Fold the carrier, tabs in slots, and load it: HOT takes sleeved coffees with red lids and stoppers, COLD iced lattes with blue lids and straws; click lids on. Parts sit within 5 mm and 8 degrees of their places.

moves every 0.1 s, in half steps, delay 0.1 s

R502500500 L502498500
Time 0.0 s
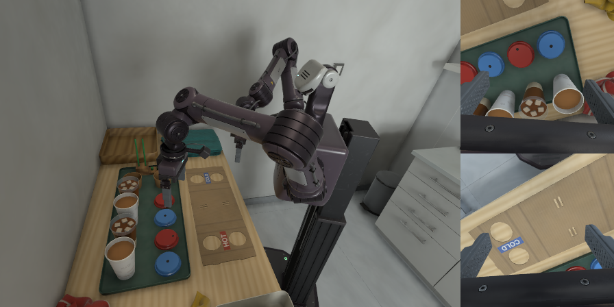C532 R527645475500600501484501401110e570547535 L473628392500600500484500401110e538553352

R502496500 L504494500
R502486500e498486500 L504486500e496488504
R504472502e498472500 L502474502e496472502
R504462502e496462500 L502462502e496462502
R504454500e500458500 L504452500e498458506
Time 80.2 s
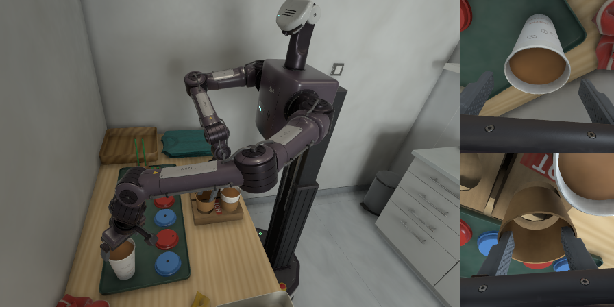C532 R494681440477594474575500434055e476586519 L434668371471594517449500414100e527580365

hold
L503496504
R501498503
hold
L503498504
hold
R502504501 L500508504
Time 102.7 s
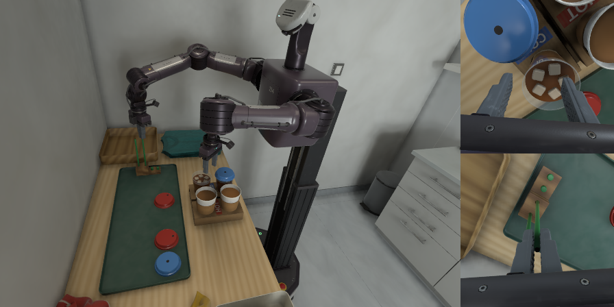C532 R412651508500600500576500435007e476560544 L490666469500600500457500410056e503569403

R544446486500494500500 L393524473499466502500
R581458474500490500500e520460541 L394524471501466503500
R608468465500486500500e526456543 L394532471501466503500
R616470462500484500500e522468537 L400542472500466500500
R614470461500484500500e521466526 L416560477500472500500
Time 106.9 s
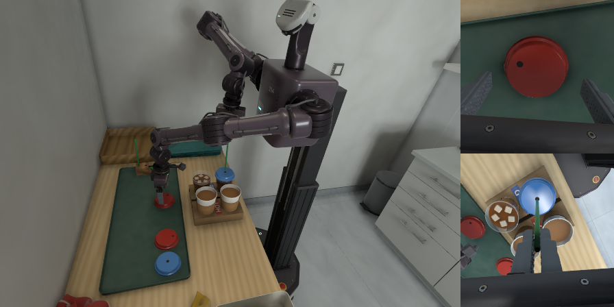C532 R514625475500600500598500481007e487530541 L446696458500600500504500400104e503591424

R504510502 L504532500500494500500
R504512502 L503530499499496502500
R504512500 L504526502
R504512500 L504524497500498500500
R503514499 L505518498
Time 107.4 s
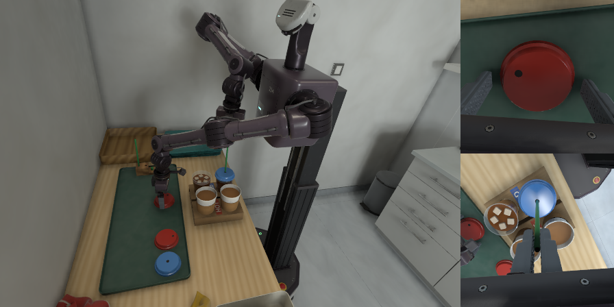C532 R514628476500600500598500481007e486532540 L446705458500600500507500400104e505598432

R503514499
R504508497
R504502497
hold
hold
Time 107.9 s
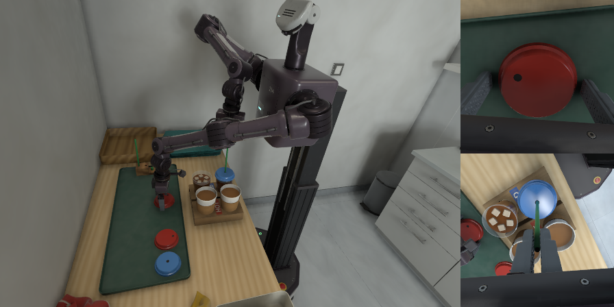C532 R514630476500600500598500481007e485533539 L446706459500600500507500400104e506599433

hold
hold
R503500499 L505496498
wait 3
R503526499
R504552497
R504566497502498501500e480532464
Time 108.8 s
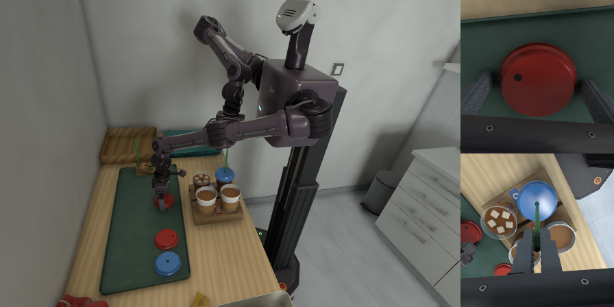C532 R514636476500600500598500481007e483536536 L446706459500600500507500400104e506599433

R502572496e481534462
R504574497500500500500e481542466
R503570499e483542470
R503560499e485540475
R503550499
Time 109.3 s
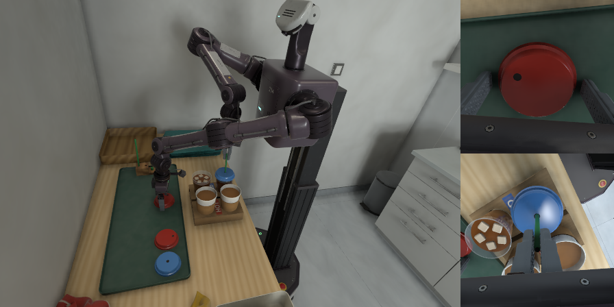C532 R514656475500600500598500481007e478547526 L446706458500600500507500400104e506599433

R503536499
R503526499502500501500
R503512499
R503502499
hold
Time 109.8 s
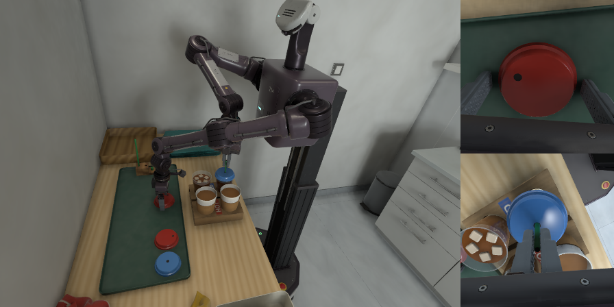C532 R514662475500600501598500481007e477551523 L446706459500600500507500400104e506599433

hold
R503498499500500500520 L505496498500500500486
hold
R503500499
hold
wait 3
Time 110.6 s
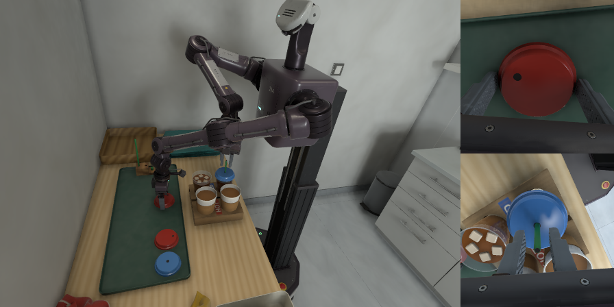C532 R514662475500600501598500481027e477551523 L446706459500600500507500400092e506599433

hold
R503482499
R503452499
R491432505500504500500
R468428516500508500500e518452569
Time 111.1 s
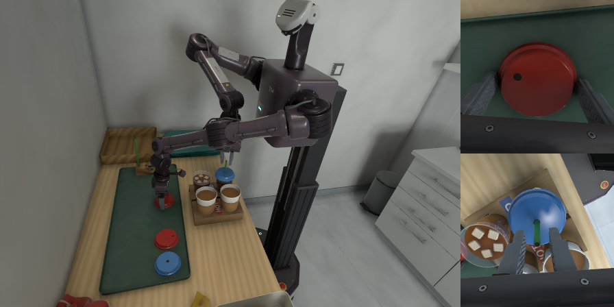C532 R513655475500600501598500481027e478546528 L446706459500600500507500400092e506599433

R441456527500514500500e515472580
R414504536500520500500e505506578
R400540543500524500500e499528568
R397552544500524500500e499534557
R398552542499524502500e500534547 L506484496
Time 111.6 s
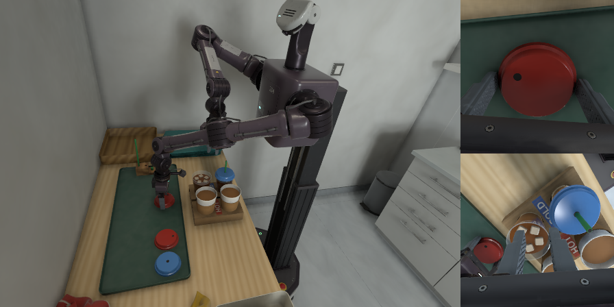C532 R492653484501600500593500464027e480546548 L446706459500600500507500400092e506599433

R400552543501524503500e497538539 L508456497
R402550542501524503500e495550533 L508426497
R401550541500524500500e495564533 L508402497502502501500e480432444
R399550545500524500500e495564524 L520390494500506500500e485426439
R401552546501524503500 L541392493500512500500e493428432
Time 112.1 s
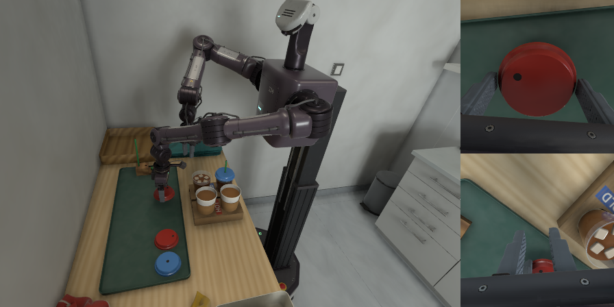C532 R463668496501600500583499444027e480560558 L447688458499600500506500400092e501583417

R401550544501524503500 L567408490501520498500e501436428
R401548541499522502500e489544481 L592432484501528498500
R401550539499522502500e488556479 L608458483501536498500
R406554539501522503500 L618480481499538497500
R426554529499518502500 L620492482499540497500
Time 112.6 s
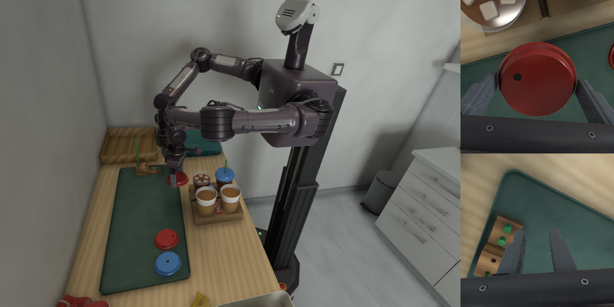C532 R435683509501600500568500427027e477573554 L468669455499600500481500402092e505570395

R458554513499510502500 L621496483501540498500
R486538502 L621494483500540500500e522490455
R499516497 L621494483500540500500e519490465
L620496482499538497500e516492472
R504496497500502500500 L615496482499536497500e513492477
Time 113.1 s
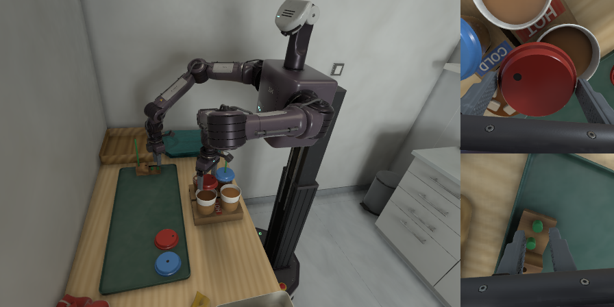C532 R426693512500600500564500423027e476579549 L501667450499600500446500416092e511567384

L598496485501532498500
L572496488500524500500
L545498495498516499500
L521500499
hold
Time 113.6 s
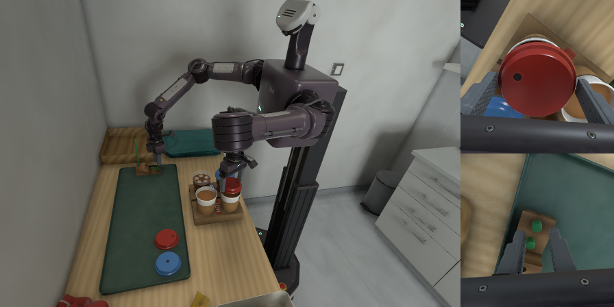C532 R426693512500600500563500422027e476580549 L521666447500600500428500430092e512567382

hold
L503498499
R503508499 L501506498
R500526500 L498522499
R501536498 L497530501
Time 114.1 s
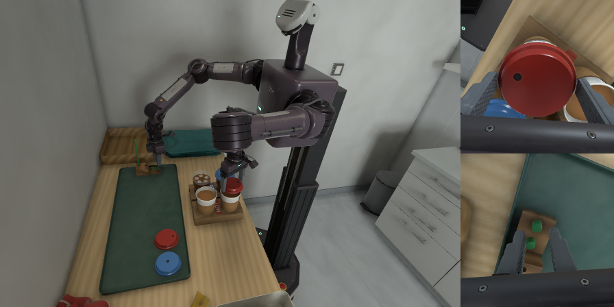C532 R426695512500600500563500422027e476582547 L520668447500600500428500430092e511569382

R503532499e500534482 L500528500
R502522501e502528487 L502522501
R504508502 L502516501
L503508499
hold
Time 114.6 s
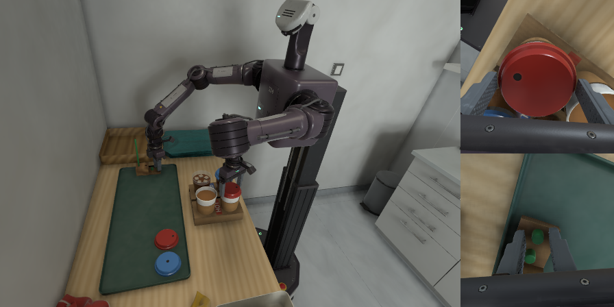C532 R426701512500600500563500422027e476586546 L520674448500600500428500430092e511573383

R503498499
hold
hold
L503502499500500500509
hold
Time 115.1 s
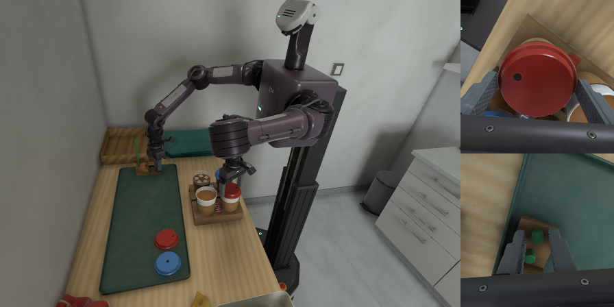C532 R426701512500600500563500422027e476586546 L520674448500600500428500430092e511573383

hold
hold
hold
hold
L503492499
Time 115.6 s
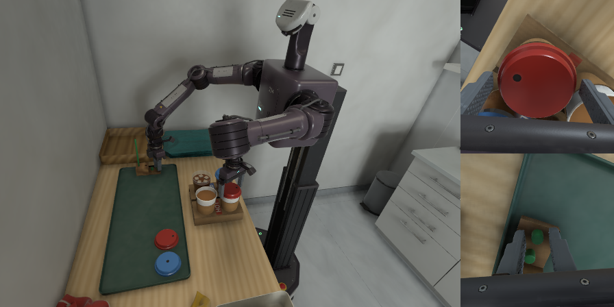C532 R426701512500600500563500422027e476586546 L520675448500600500428500430101e511573383

L503480499
L503474499
L502474501
L502480501
hold
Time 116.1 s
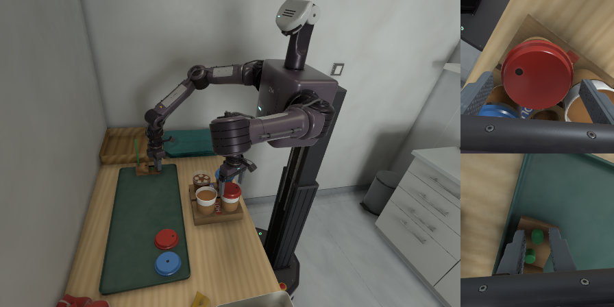C532 R426701512500600500563500422027e476586546 L520669448500600500428500430101e511569382

L503498499
hold
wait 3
L499500502
hold
L502500501
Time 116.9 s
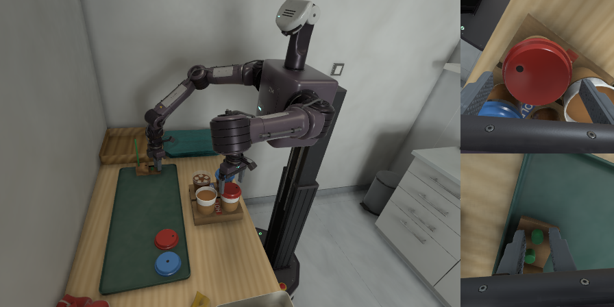C532 R426701512500600500563500422027e476586546 L519669448500600500428500430101e511569382

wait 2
R503498499500500500481 L503500499500500500460
L503500499500500500460
L503500499500500500460
hold
L503498499502500501466
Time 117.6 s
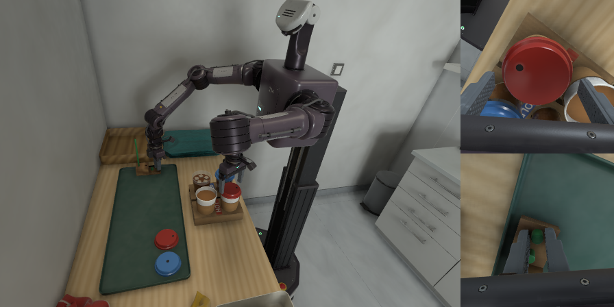C532 R426701512500600500563499422013e476586546 L519669448500600500428500430083e511570382

hold
hold
hold
hold
hold
R504482500 L503506499
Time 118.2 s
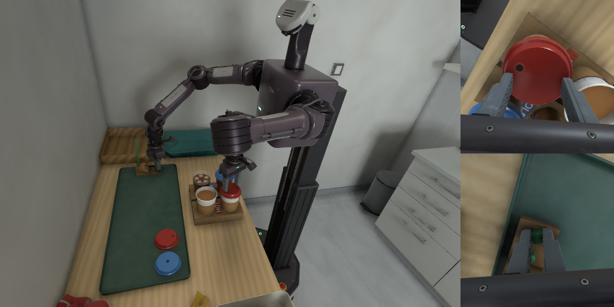C532 R426701512500600500563500422012e476586546 L519669448500600500428500430056e512569382

R504456500 L503518499e494508508
R510428494500496500500 L504524500
R522406486500492500500 L503526499
R542406473500486500500 L503528499
R565422458500478500500 L503530499
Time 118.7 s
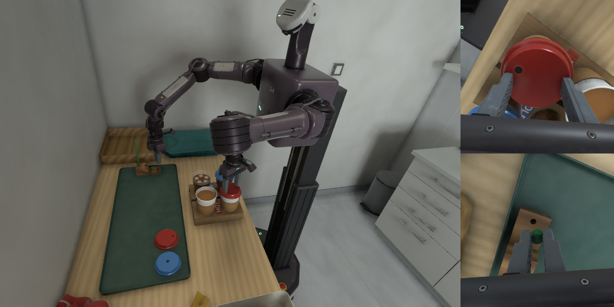C532 R429684510499600499566500425012e477574554 L519671448500600500428500430056e511570382

R581444446501472498500e505464513 L503518499
R590464441501468498500e501474498 L503498499
R596474437501466498500e497480492 L500474496
R601474437500466500500 L495450491500498500500
R604474436500466500500 L482456472499496502500
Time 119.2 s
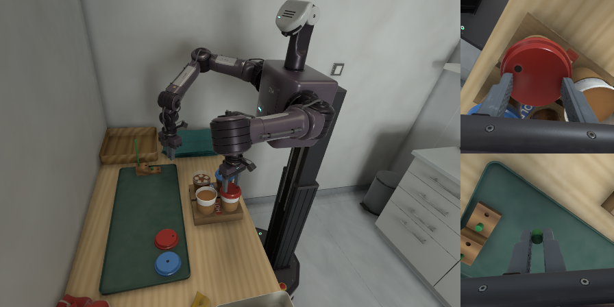C532 R453672495500600500585500447012e478567555 L519667447500600500428501430056e512566381

R604476436500466500500 L460486441499494502500
R599478436500466500500 L441510419500492500500
R595480435500464500500e487488443 L430524409500490500500
R597480436501466498500e488486432 L429528408500490500500e547502454
R600478439501466498500 L430528409500490500500e539502465
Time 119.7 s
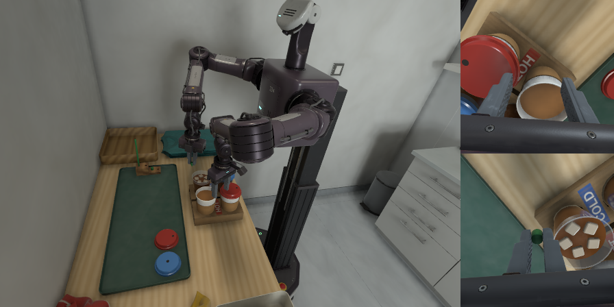C532 R480666478499600500598501478012e475565542 L504667429500600500434500425056e526565365

R599478441498466499500 L431528412500490500500e531506473
R599478441498466499500 L433528413499490502500e519508484
R599478441500466500500 L431528412499490502500
R600478439500466500500e513484400 L431528412500490500500
R597480440500466500500e527468393 L431528412499490502500
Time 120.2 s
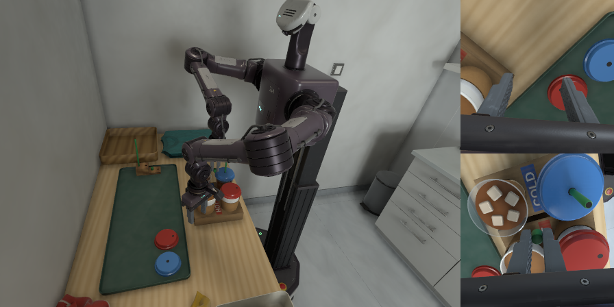C532 R507660461500600500599500510012e476562517 L485675403501600500441501419056e531567361

R592486442500468500500e533476398 L430528414499490502500
R574502456499474497500 L438540422499490502500
R544522477498486499500 L446558437499492502500
R518528495498494499500 L463568458
R504516502 L480560482497498501500
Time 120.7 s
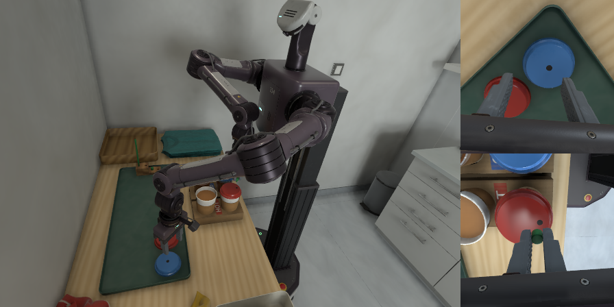C532 R526661449500600500595500532012e482562499 L468688381500600501448501415056e525576365

L495540497
L502516501
hold
hold
hold
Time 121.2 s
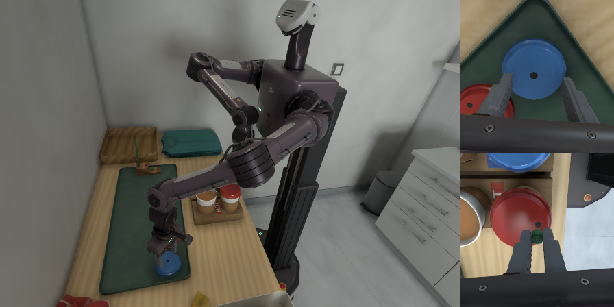C532 R526662449500600500594500533012e482562498 L466696380500600500449500414056e524579367

hold
hold
R499500506 L502496505
L501496507
R502500505
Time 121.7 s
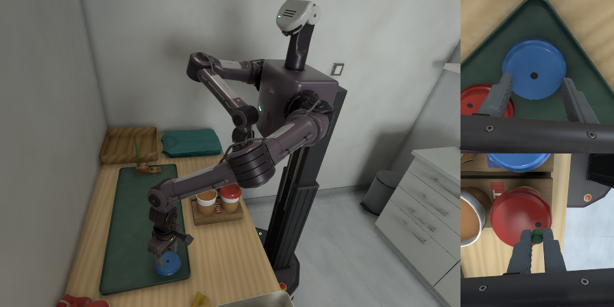C532 R526663449500600500594500533012e481562499 L466695380500600500449500414056e524579367

hold
hold
hold
L502498501500500500540
L502498501500500500540
L503498504500500500540
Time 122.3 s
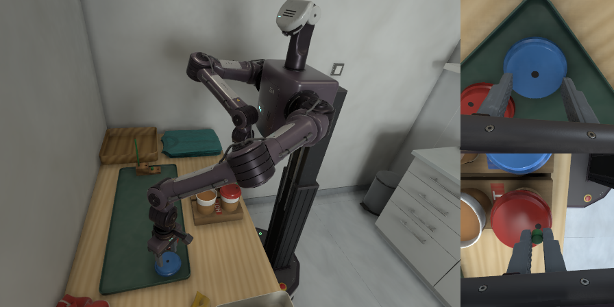C532 R526663449500600500594500533012e481562499 L466695380500600500449500414056e524579367

L503498504500500500540
L501498503500500500540
L502498501500500500534
hold
hold
